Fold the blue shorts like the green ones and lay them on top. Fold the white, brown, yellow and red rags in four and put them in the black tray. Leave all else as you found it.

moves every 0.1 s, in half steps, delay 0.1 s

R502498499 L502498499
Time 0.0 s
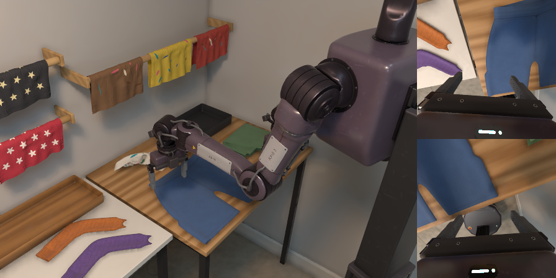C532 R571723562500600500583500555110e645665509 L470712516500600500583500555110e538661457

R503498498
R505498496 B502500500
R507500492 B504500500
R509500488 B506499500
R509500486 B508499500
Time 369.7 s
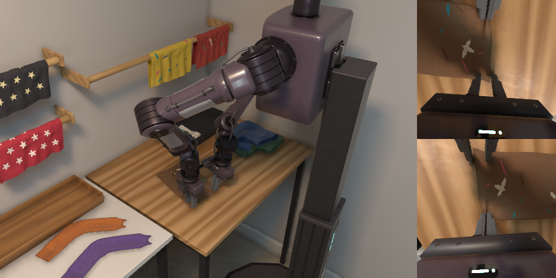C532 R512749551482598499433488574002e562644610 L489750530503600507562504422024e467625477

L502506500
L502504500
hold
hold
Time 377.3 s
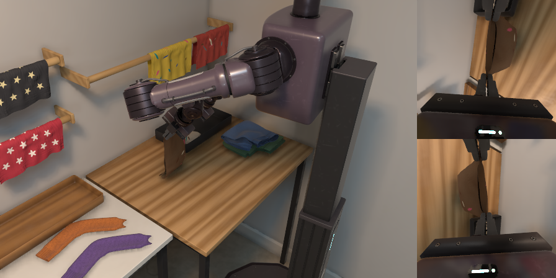C532 R480696594442579520431439539002e597653610 L464696567451579538569561461003e461612475

R480456548504490507500 L490458543504490507500e507508548
R481458550504490507500 L490458545503490505500e510506553
R481458552504490507500e488500501 L491456549503490505500
R482460554503492505500e486498503 L493460549504490507500
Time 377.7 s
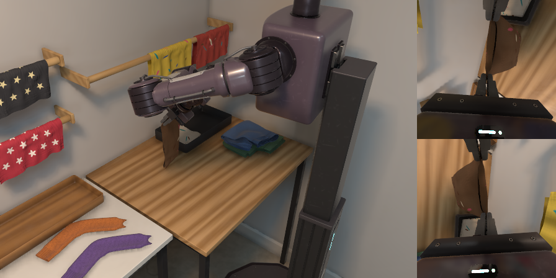C532 R475687605436575517432434532002e597652611 L461687577445575536568565468003e463614484

R487464548503492505500e483494508 L496464544504490507500
R489468542503492505500 L496468538503492505500
R491476531503494503500 L498476527503494503500
R494482520 L500482516
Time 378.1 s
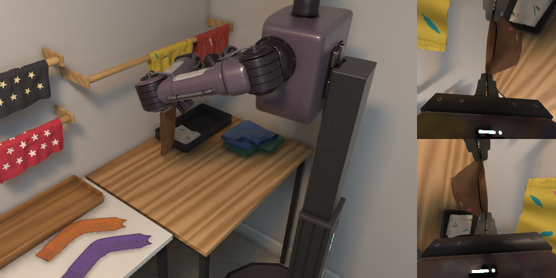C532 R471679616432572515432431526002e595651613 L460679587440572534567569474003e466616495

R497490507502498501500 L501490506502498501500
hold
L501498496
L501498496500500500500
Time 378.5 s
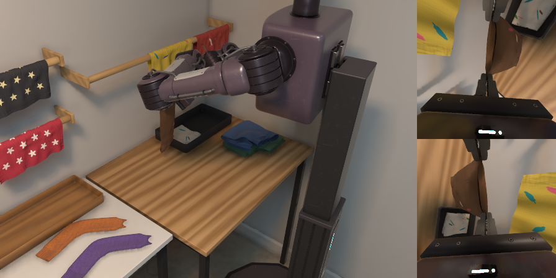C532 R471678618432571515433430525002e594650614 L460678589439571534567570475003e467617498

hold
hold
L499498496
R499500496
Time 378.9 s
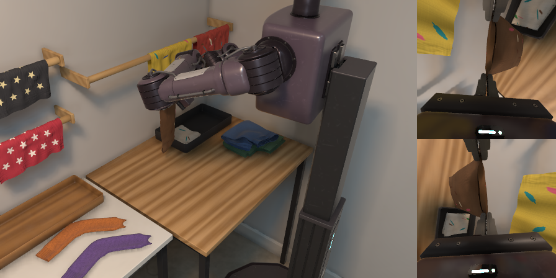C532 R471678618432571515433430525002e594650614 L460678589439571534567570475003e467617498

hold
hold
hold
hold
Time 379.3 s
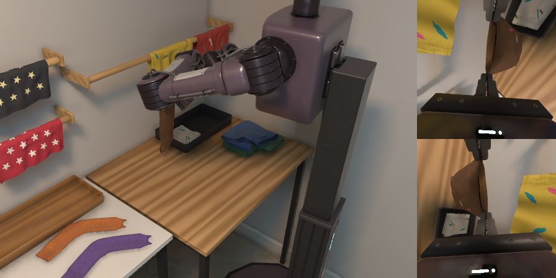C532 R470678617432571515433430525002e594650614 L460678589439571534567570475003e467616498

hold
hold
L501498496
hold
hold
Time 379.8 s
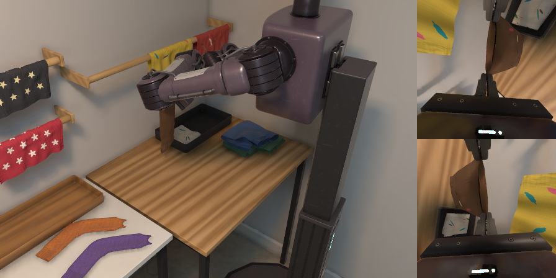C532 R471678617432571515433430525002e594650614 L460678588439571534567570475003e467616498

hold
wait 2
B501500497
B502501486
B505503470
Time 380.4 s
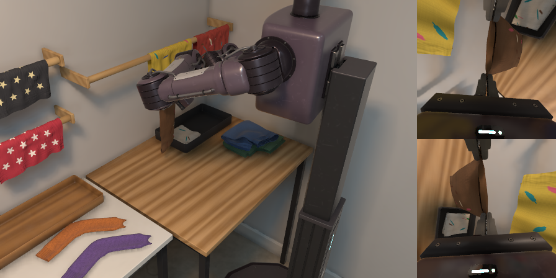C532 R471678618432571515433430525002e594650614 L460678589439571534567570475003e467616498

B507504454
B509504442
B510505437
B510505438
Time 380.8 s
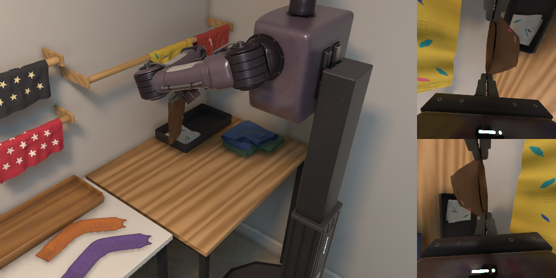C532 R484678634435571525437430535002e604650611 L469678607445571543563570465003e462616513

B509504444
B507503454
B505503469
B502501487
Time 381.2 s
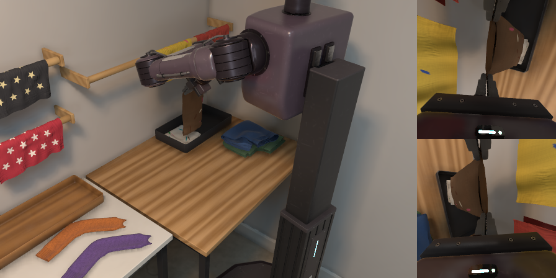C532 R501678648439571535444430545002e617650606 L482678624452571551556570455003e460617534

R499496494500502500500
hold
hold
hold
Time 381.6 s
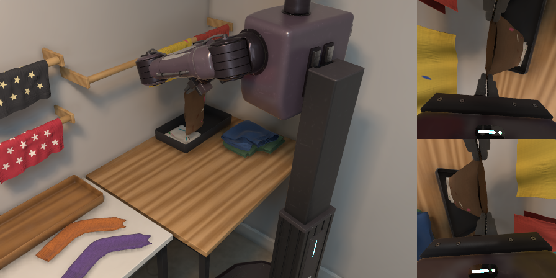C532 R502678648440571536445430546002e618651605 L483678624453571552556570455003e460617536

hold
hold
hold
hold
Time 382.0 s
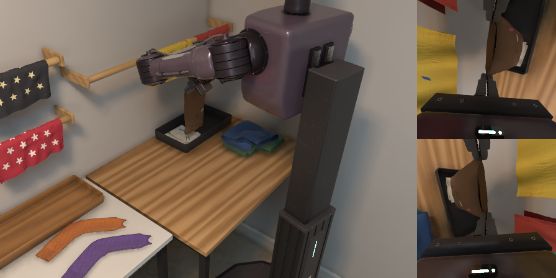C532 R502678649440572536445430546002e618650605 L483678625453571552556570455003e460616537

hold
hold
hold
hold
